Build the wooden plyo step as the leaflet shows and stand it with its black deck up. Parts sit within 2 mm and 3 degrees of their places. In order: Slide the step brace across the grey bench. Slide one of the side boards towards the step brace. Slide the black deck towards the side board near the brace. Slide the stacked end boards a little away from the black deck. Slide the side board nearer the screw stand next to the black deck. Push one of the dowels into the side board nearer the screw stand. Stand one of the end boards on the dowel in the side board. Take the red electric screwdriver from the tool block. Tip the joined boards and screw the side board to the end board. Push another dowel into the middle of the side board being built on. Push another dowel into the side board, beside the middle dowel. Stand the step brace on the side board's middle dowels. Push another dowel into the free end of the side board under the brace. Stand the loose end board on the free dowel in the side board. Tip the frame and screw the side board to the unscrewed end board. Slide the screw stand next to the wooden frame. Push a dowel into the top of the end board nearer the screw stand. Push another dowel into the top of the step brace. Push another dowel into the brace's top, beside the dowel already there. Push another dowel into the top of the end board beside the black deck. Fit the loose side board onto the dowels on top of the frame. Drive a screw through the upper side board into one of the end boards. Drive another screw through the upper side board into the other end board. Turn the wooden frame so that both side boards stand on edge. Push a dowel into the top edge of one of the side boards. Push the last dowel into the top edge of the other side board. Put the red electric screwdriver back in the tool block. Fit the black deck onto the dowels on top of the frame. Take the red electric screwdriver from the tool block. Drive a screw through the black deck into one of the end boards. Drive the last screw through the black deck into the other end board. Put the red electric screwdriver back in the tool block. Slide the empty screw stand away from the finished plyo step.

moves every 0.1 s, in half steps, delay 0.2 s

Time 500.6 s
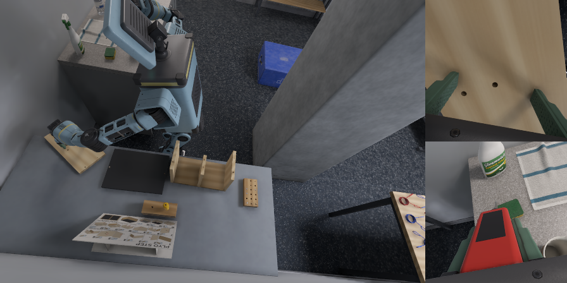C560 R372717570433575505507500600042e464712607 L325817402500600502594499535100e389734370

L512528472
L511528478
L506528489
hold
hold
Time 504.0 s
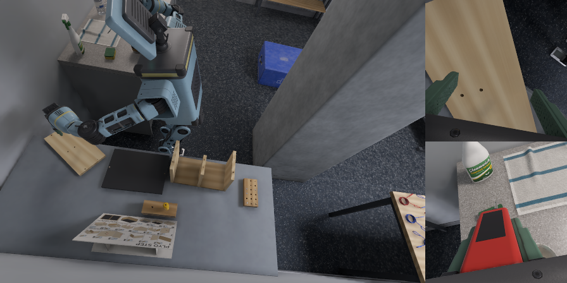C560 R372717588434575505508500600042e464712626 L324798417501600501594499534101e389724380

hold
hold
hold
hold
hold
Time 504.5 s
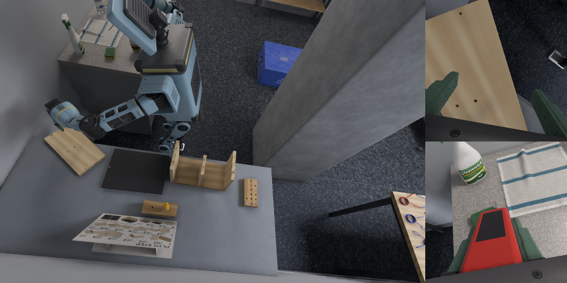C560 R372716592434575505508500600042e463712629 L324798421501600501594499534101e388724382

hold
hold
hold
hold
hold
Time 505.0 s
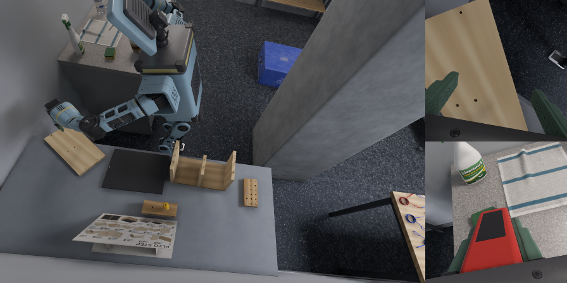C560 R372717592434575505508500600042e463712629 L324798421501600501594499534101e388724382

L493510525511496504460
L488520553522490510460
L483530580534482515460
L475530599543476518460
L474528603548472517500
